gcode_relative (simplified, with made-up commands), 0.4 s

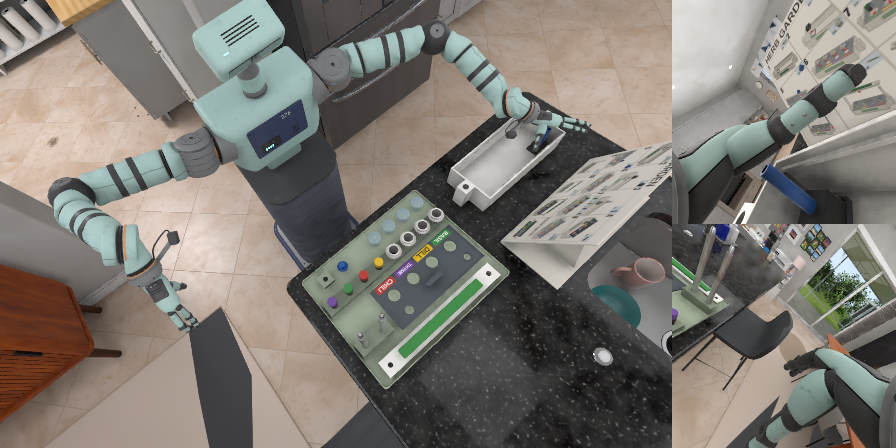R 416 -438 1189, 0 0 -100, 98 -18 0, 81, tips 13 -10 103, 18 89 104, 3 90 105. L 579 671 993, 33 29 -90, -68 -59 -44, 81, tips 102 0 29, 22 -118 84, 3 -129 85. Base. Camera 795 -179 1904, -41 15 -90, 59 80 -13

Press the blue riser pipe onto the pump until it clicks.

T2 G91 G1 X1.5 Y0.3 Z-1.7 A0.9 B-1.4 C-0.2 S80.6
